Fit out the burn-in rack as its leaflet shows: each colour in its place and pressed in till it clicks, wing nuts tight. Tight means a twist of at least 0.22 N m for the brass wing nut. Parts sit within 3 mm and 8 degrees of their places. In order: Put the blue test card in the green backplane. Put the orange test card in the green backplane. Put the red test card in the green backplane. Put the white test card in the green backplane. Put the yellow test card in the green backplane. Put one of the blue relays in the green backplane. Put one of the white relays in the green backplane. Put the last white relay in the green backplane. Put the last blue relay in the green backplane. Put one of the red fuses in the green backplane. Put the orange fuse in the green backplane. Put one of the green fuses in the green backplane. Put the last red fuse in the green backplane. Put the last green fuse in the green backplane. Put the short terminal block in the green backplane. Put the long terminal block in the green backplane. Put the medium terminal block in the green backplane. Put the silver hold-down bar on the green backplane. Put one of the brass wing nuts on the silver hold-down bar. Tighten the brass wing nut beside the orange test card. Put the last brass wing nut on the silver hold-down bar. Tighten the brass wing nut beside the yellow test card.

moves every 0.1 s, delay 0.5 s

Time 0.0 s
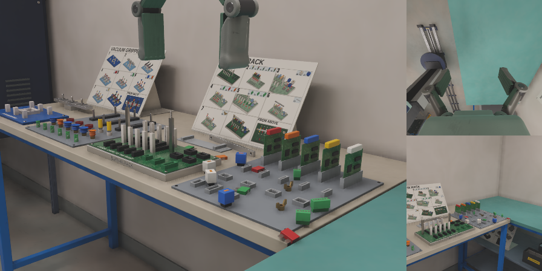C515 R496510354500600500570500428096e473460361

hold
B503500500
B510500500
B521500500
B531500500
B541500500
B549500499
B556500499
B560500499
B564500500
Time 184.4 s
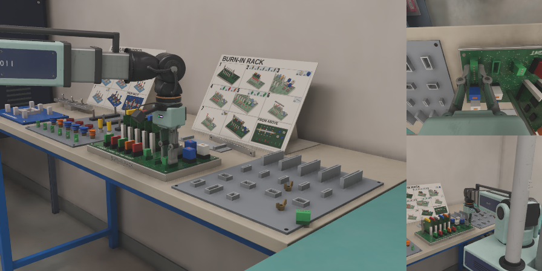C515 R477586532499600500430499571014e454527523

R503478497500498500500
R513473486500488500500
R526476473500477500500
R538487461500467500500
R544497454500462499512
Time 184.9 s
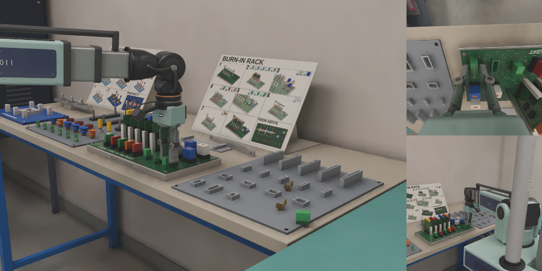C515 R477584532499600501430499571021e454526522

R546503451499459499500
R547505450499457499500
R547506450499457499500
R548506449500457499500
R547505449500457499500
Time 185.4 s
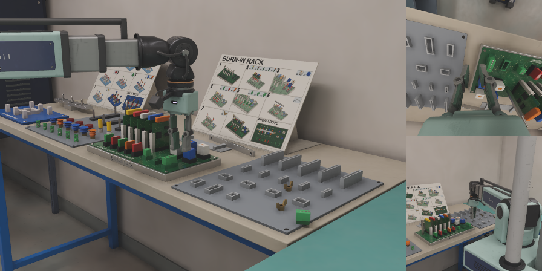C515 R489576520499600501409499542021e465519512

R547505450499457499500
R547505450499457499500
R548505450499458499500
R548505450499458499500
R547506450499458499500
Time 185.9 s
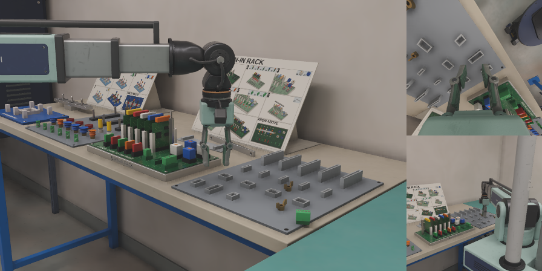C515 R511578497500600501403500476033e486521494

R546506451499458499500
R544505454499460499500
R536504462499467499500
R526503472499476500500
R514502484500486500500
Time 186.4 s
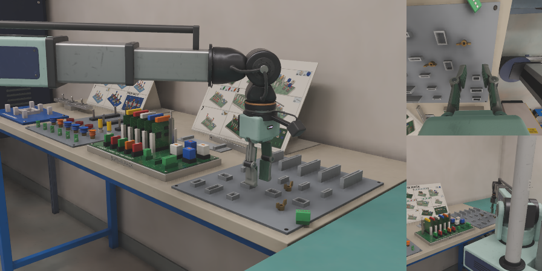C515 R532581474501600501438501421033e507523475

R506501493
hold
hold
R501509499499499500500
R501517498498499500500
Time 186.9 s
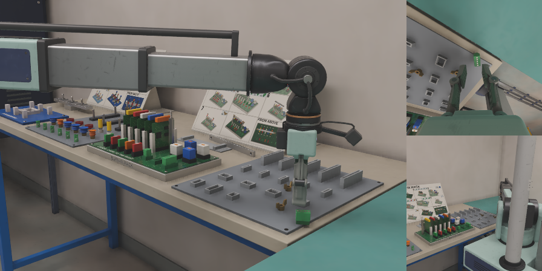C515 R547582458501600501481501402033e522525461

R501522499
R501520500
R500513500
hold
hold
R500500500500500500467
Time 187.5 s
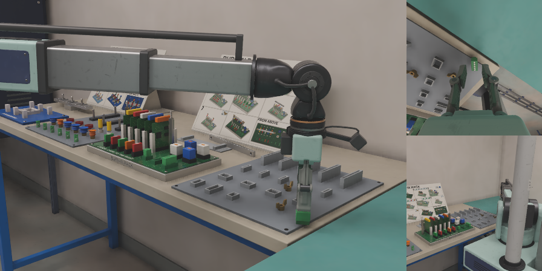C515 R548586457501600499483500401033e522529460

hold
hold
hold
hold
hold
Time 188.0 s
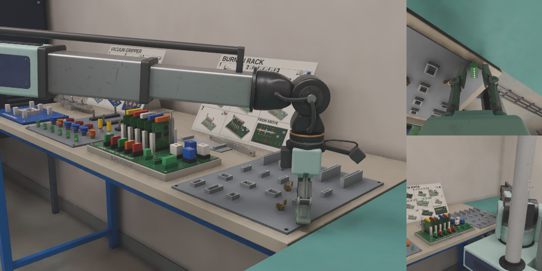C515 R548591457501600499483499401033e522532461

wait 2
R499489501
R496479505500498500500
R484475517500494500500
R472480530500490500500
R462486540500488500500
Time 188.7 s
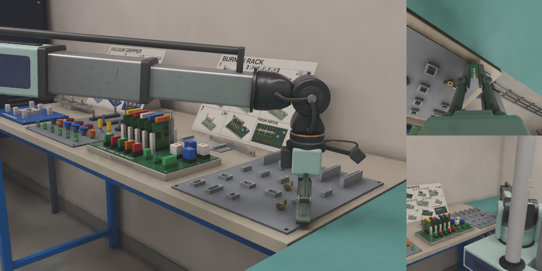C515 R548591457501600499483499401014e522532461

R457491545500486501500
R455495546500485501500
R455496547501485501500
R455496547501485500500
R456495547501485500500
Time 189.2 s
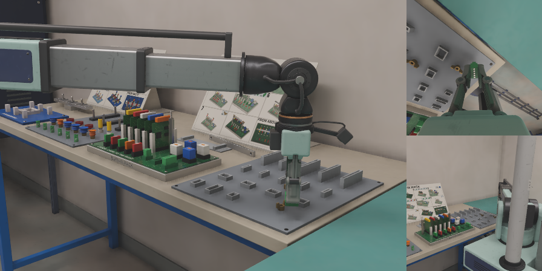C515 R540582467501600499493499400014e514524469

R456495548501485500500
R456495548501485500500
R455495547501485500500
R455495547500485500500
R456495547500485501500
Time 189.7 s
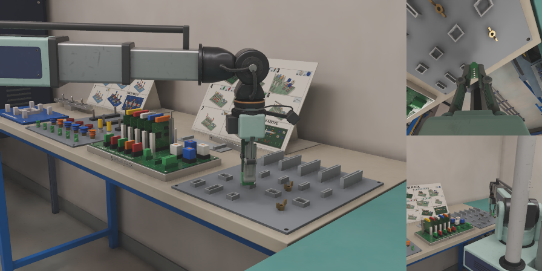C515 R519580488501600500517499401014e493522487

R456496548501485501500
R456496547501485500500
R455495547501485500500
R455495547501485500500
R456496546501485501500
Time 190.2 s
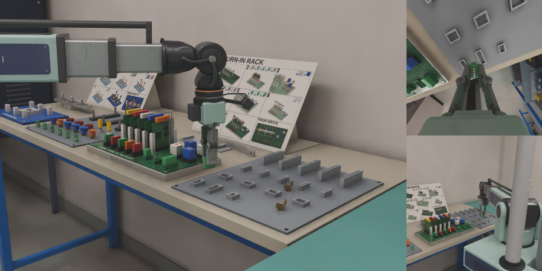C515 R499577509501600500540499408014e474520505

R459502543501486501500
R465509537501488500500
R477517524
R489521512500496500500
R497516504
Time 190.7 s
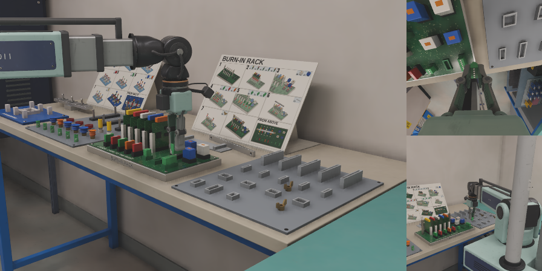C515 R479575531501600501560500420014e455519521

hold
hold
hold
R501501499
R501502499
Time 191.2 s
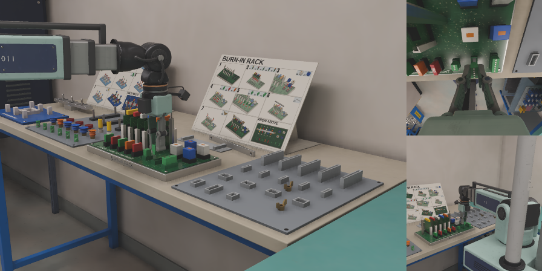C515 R469582541501600501569500428014e446524529

R501503499499500501500
hold
R500504500
R500506500
R500509500500499500500
R500510500
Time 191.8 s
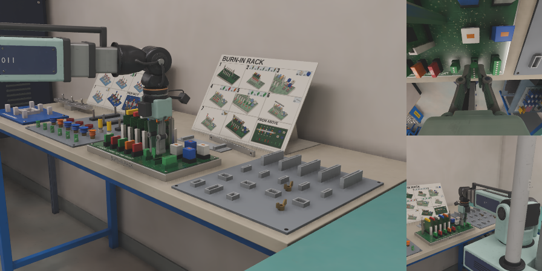C515 R469583541501600501569500428014e446525529

R500511500
R500510500
R500510500
hold
hold
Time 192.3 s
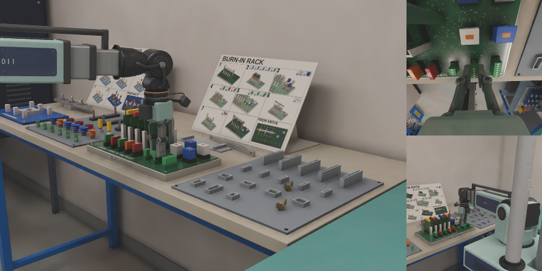C515 R469585541500600500570500428014e447527530

R500504500
R500499500
R500498500
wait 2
R500497500500500500510
R500497500500500500507
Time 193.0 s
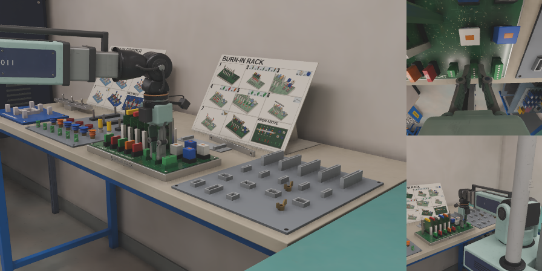C515 R469586541501600501570500428014e446527529

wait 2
R500498500
R500490500
R500476500
R500459501500501501500
R503447504500503500500
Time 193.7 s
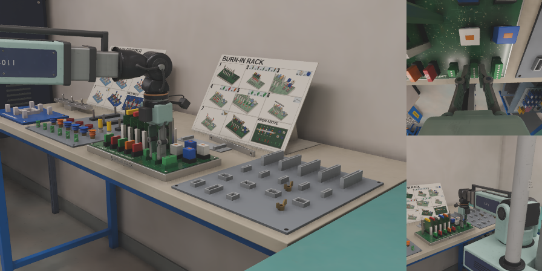C515 R469585541501600500570500428021e446527529

R509442512500510500500
R517446522500518500500
R527464536500529501500
R534484546500537501500
R538504552500541501500
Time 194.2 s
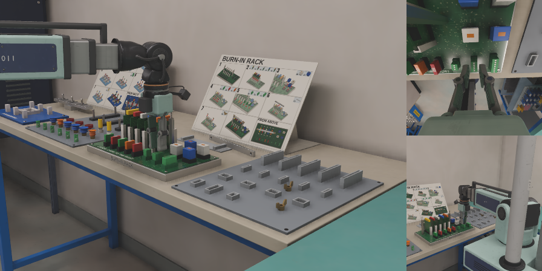C515 R469575541500600500569500428021e447516530

R539516553500542500505
R538522552500542500500
R538524552500541500500
R537525551500541500500
R538526551500541499500
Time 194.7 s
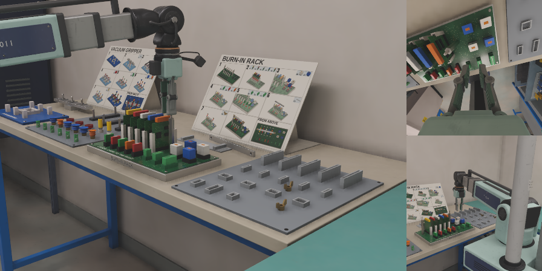C515 R479558555500600500537500407021e460504545

R538526551501541499500
R537525551501541499500
R536524550501540500500
R534523546500538500500
R526523535500529500500
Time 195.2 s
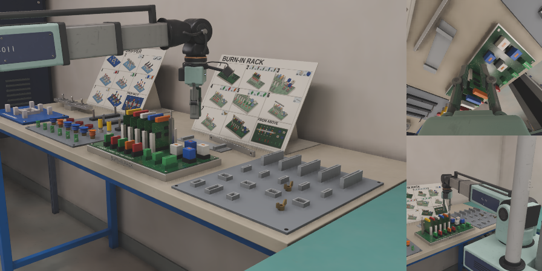C515 R497568579500600499473499404026e478513567

R516522523500519500500
R507514510
R503507503
hold
R500500500
